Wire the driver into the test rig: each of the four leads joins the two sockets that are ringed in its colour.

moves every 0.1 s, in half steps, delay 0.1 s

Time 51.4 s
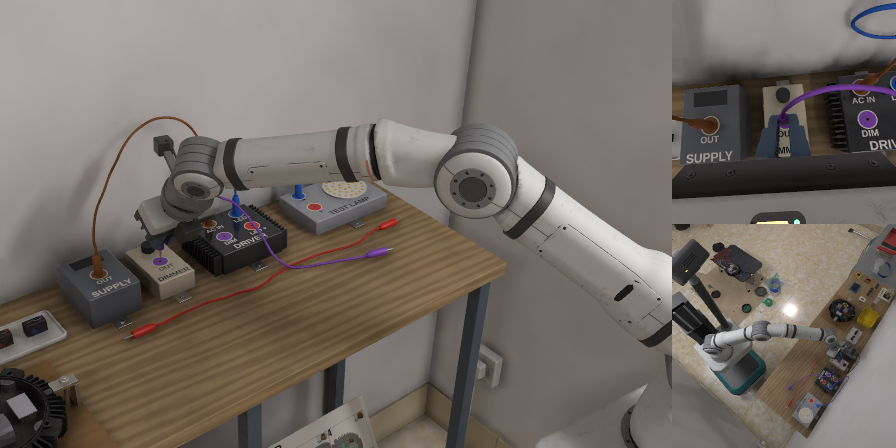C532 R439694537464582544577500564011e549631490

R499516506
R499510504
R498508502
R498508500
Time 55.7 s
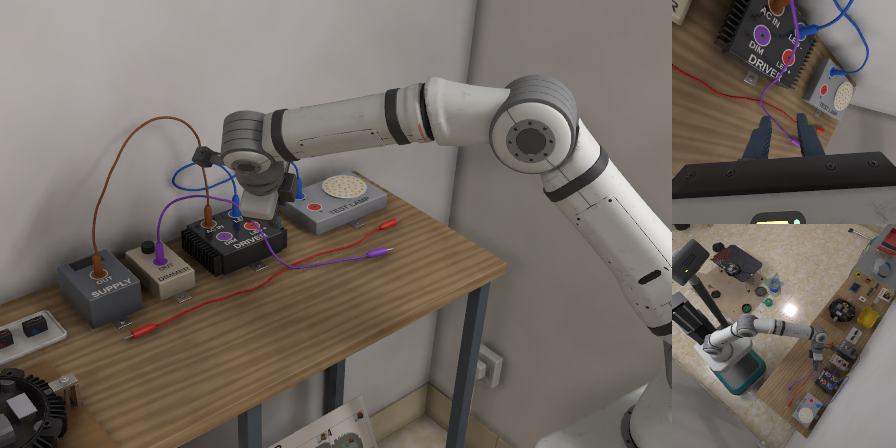C532 R487684544518581555512442581030e564613488

R598516541477482427500
R592522537472484429500
R585530532464488432500
R578538527461492435500
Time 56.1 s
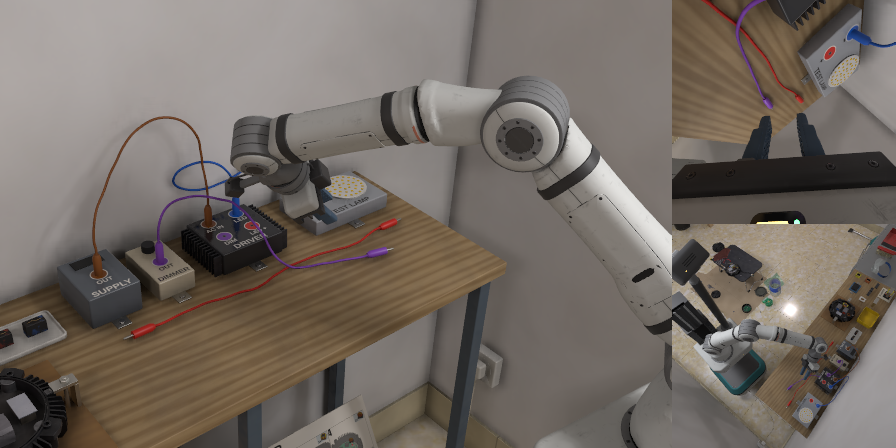C532 R507686552549572549474459587030e563617494

R569554525463496445500
R560566521468498458500
R544560515480498476500
R526546508
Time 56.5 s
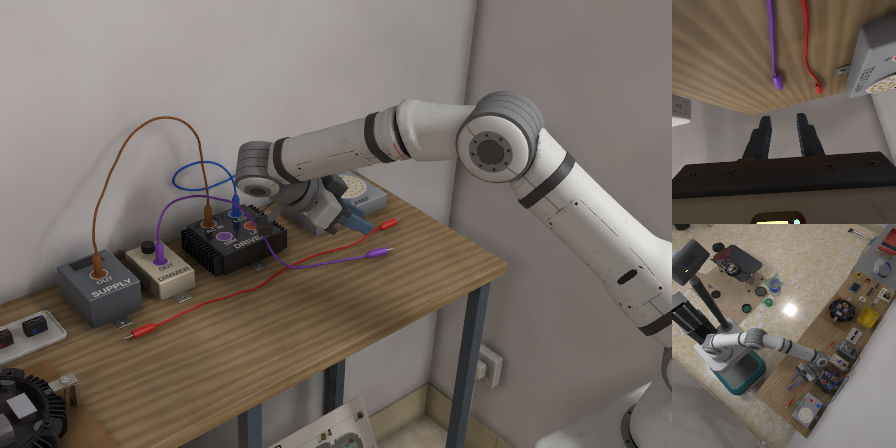C532 R521697557573559535461495592030e558626503

R511526504
hold
hold
hold
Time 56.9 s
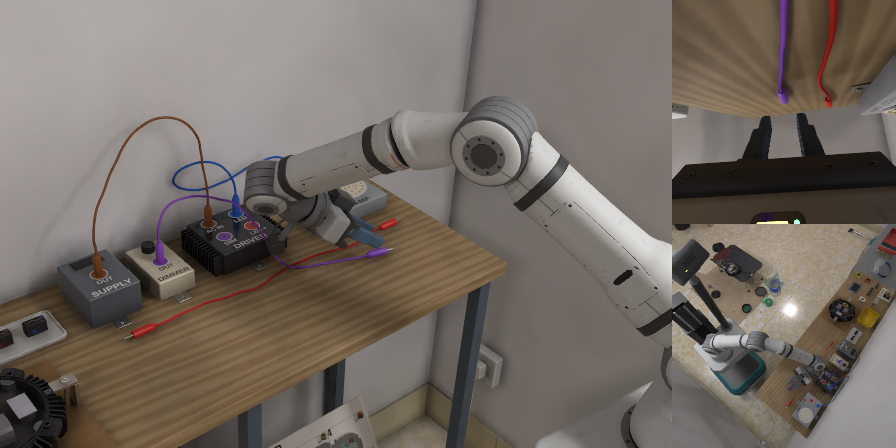C532 R525703559575557533460500592030e557628504

R505508503500498500500
R510520506500496500500
R512532508500494500500
R512536506500492500500
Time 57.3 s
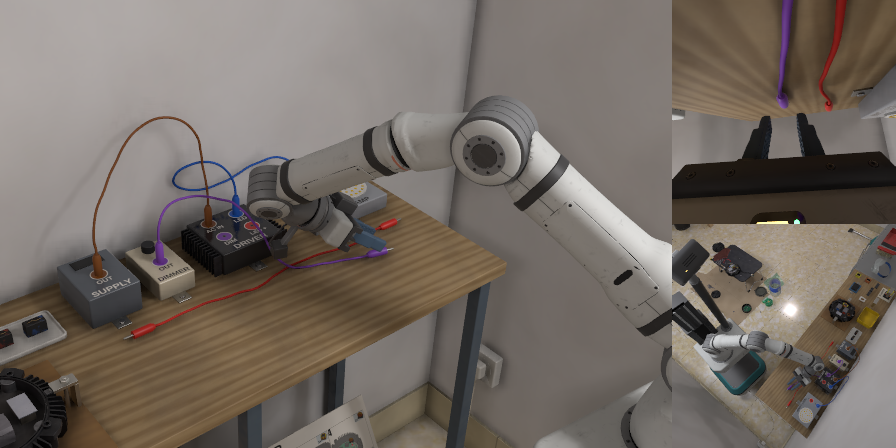C532 R526706559574557534458500591030e557628505

R509532504
R507522503
R502512502
hold
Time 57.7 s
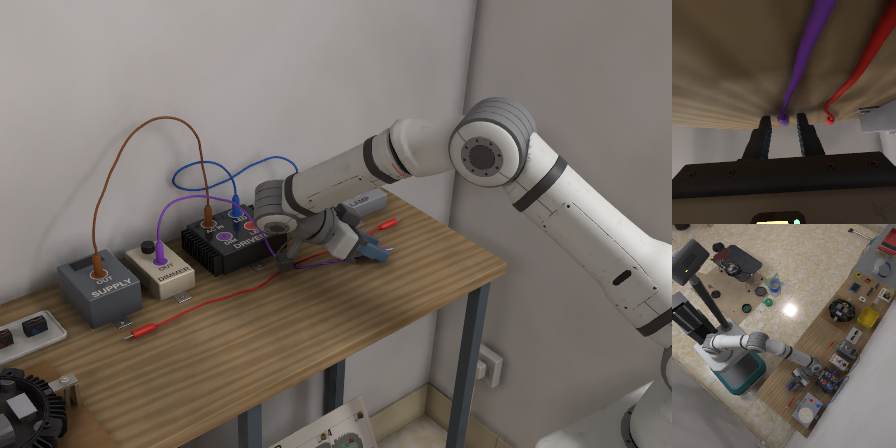C532 R528711560574557537456500590030e557628505

R500504500500500500470
hold
hold
hold
hold
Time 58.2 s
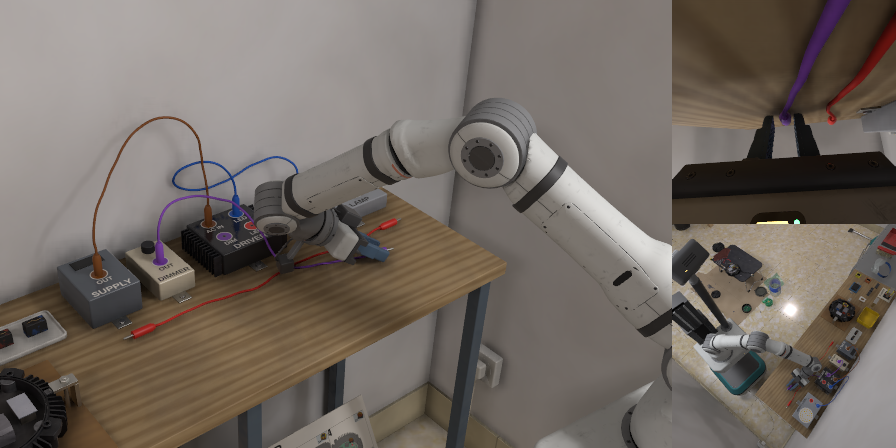C532 R528711560574557536456500590018e556629505

hold
hold
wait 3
R500484502501498504500
R500462502506498509500
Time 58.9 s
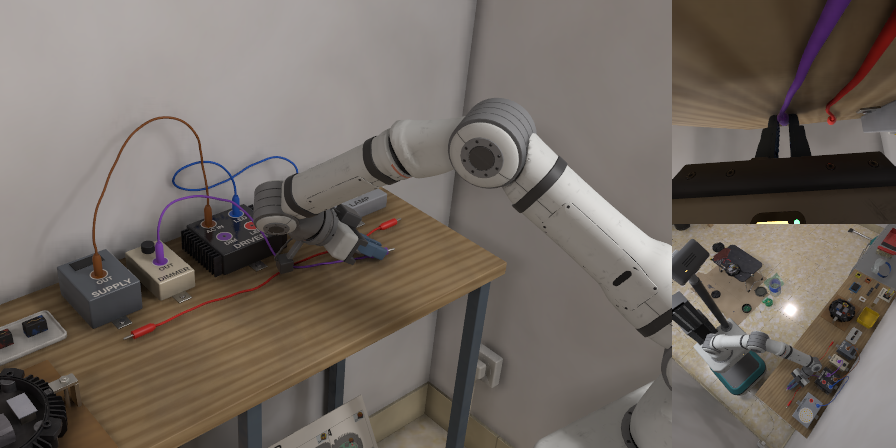C532 R528711560574557536456500590011e556629505

R496446501518498527500
R490446502531498544500
R484452504536500558500
R480456504533504566500
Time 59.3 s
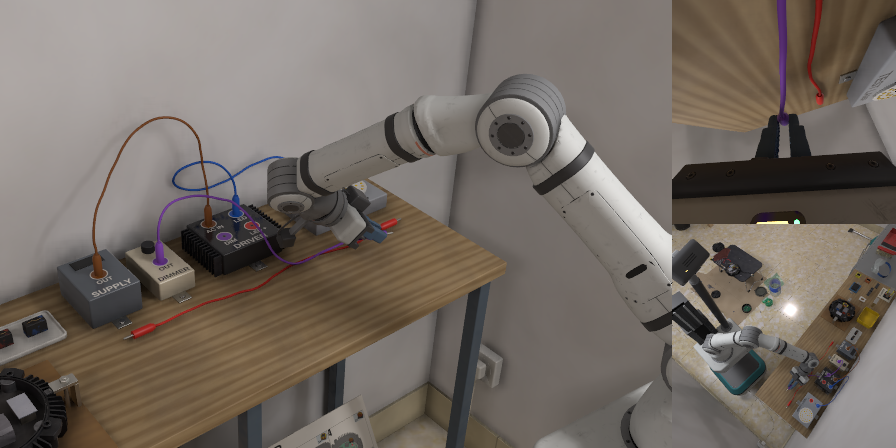C532 R526701560560565547457477587011e563618501

R476458501528506570500
R471458498521510573500
R462456496513512575500
R454456494505516575500
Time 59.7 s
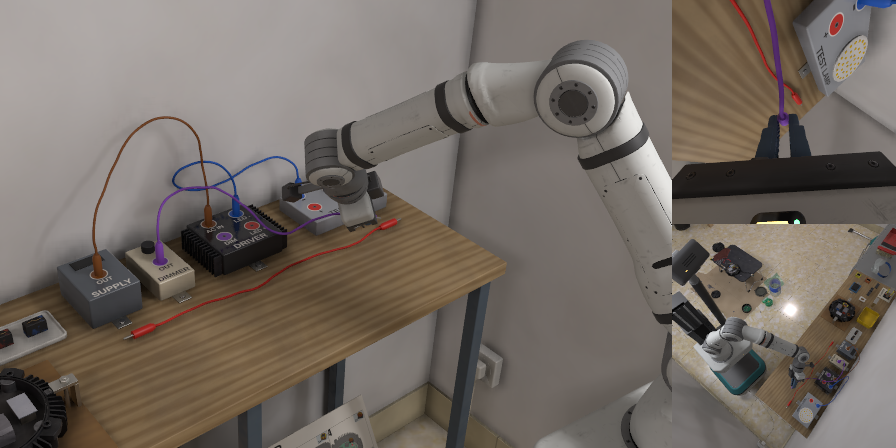C532 R521693561527577557482446582011e578604494

R444458488498518572500
R433462484490522572500
R420470481483524571500
R407478480477524569500
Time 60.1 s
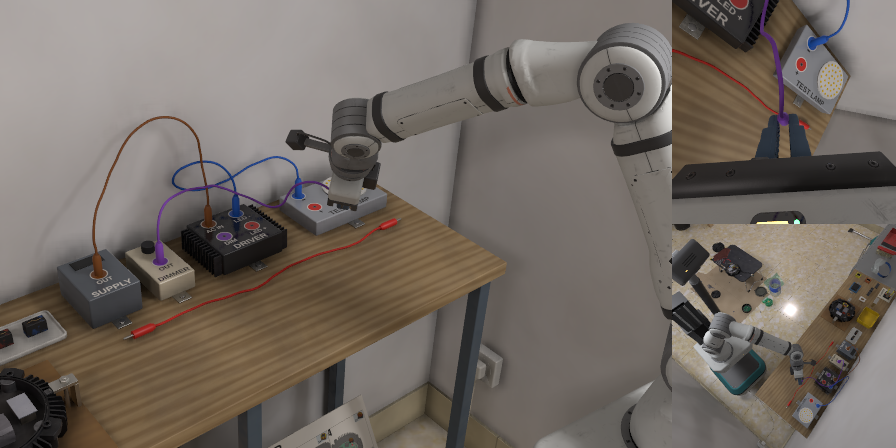C532 R509685558493584554522449583011e589597490

R392488475470524566500
R379496472467524561500
R369508474466520551500
R367522481472514539500
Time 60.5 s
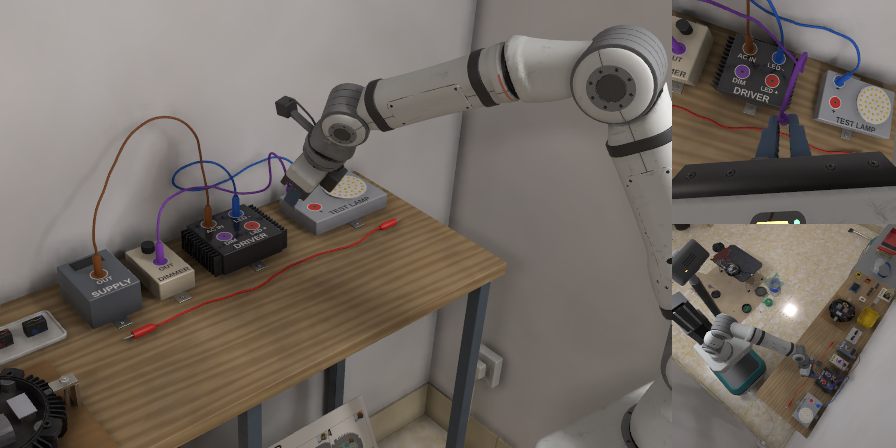C532 R487682553463584540553483583011e587598491

R387538497483506522500
R413548507
R445544512
R470532511
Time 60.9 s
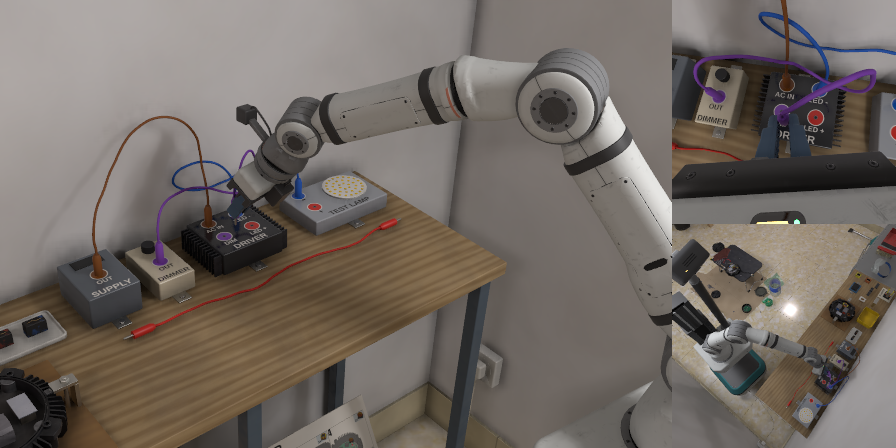C532 R465690553454582533558500581011e574608496

R489514507
hold
R500502500500500500500
hold
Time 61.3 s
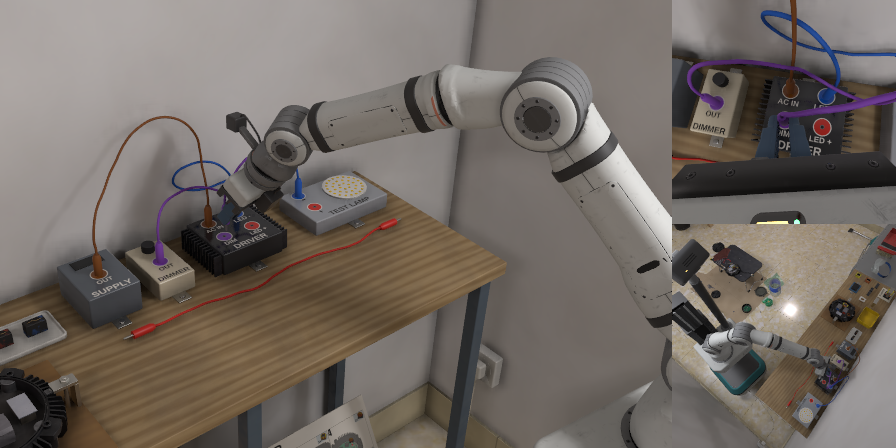C532 R463693554454582533558500582011e570611498

hold
R498508502
R499514504
R497516505
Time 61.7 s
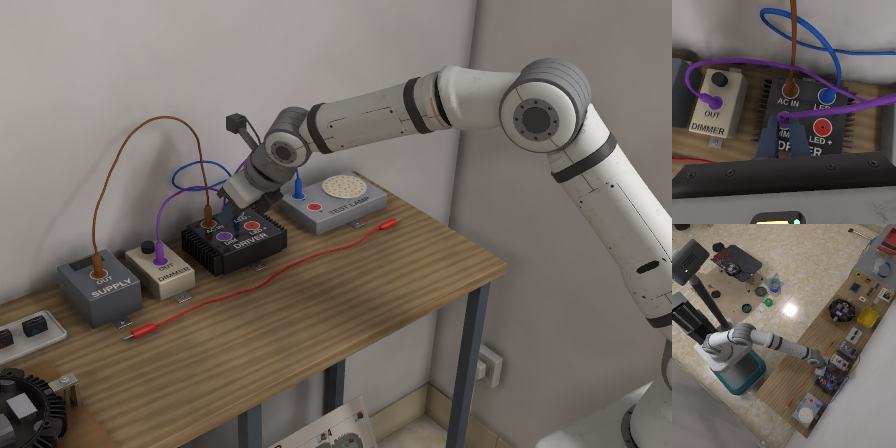C532 R463694554454582533558500582011e569612498

R498510502
R498508500
R498508500
R498510502
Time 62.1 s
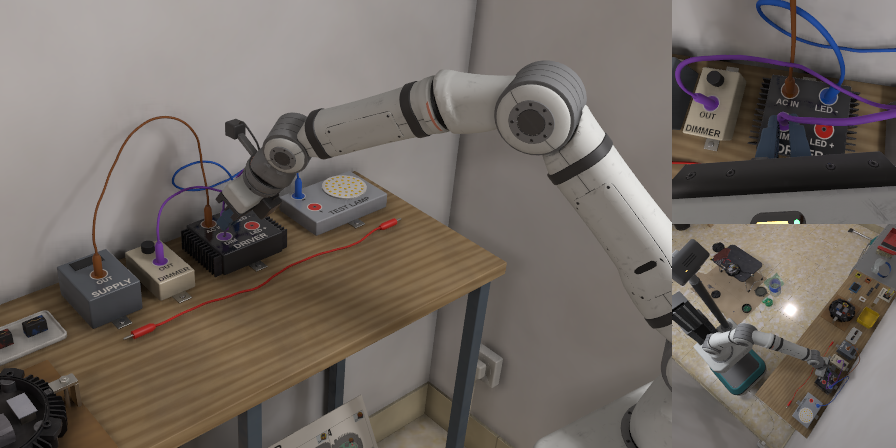C532 R462696554453582533558500582011e568613499

R500512502
R500510502
hold
hold
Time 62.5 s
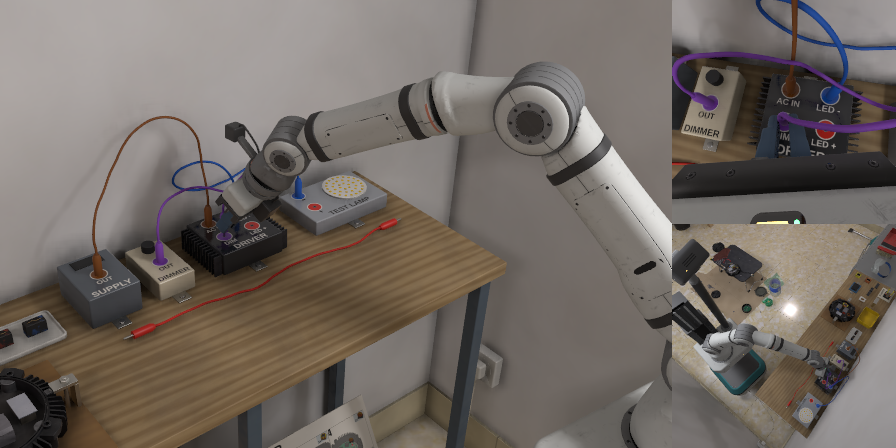C532 R462697554453582533558500582011e568613499

R500516502
R502528502
R500536502
R500540502
